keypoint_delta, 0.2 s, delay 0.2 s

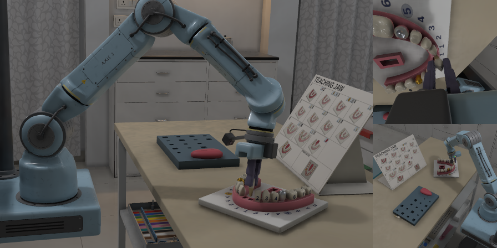R 171 409 1194, -11 97 -19, -53 -22 -82, 15. Base. Camera 494, 1 23 97, 100 -3 0

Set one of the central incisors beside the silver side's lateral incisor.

R500510500497500495503502504 B500500500
